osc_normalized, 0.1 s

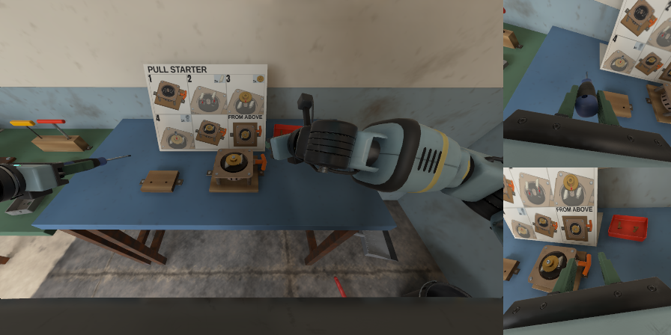R 563 -71 156, 74 28 -62, 35 -94 0, 40. L 487 444 146, 81 -8 -58, -6 -100 6, 33. Base. Head 0 50. Camera 202 0 473, 64 0 -76, 0 -100 0

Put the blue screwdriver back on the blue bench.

[0.000, 0.000, 0.000, 0.000, 0.000, 0.000, 0.27, -0.011, 0.059, -0.059, 0.027, -0.016, -0.018, 0.57, 0.000, 0.000, 0.000, 0.000, 0.000]
